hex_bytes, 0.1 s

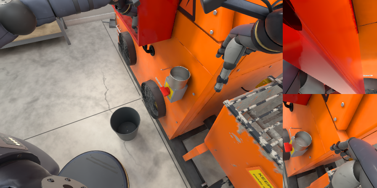R 197 235 236, 0 100 0, 37 0 93, 96, tips 15 -12 123, 21 106 124, 4 106 125, -13 107 122, -28 104 102. L 12 386 628, 19 98 -11, -67 4 -74, 0, tips 18 -39 106, 19 -51 108, 6 -44 67, -10 -41 60, -21 -40 55. Camera 1406, 1 83 56, 100 -2 0

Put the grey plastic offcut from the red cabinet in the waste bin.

8008008008008008000008008008008008008008008008008008008008008008007DE80E7ED7FA848822FFF800800800800800800800800800800800800800800800
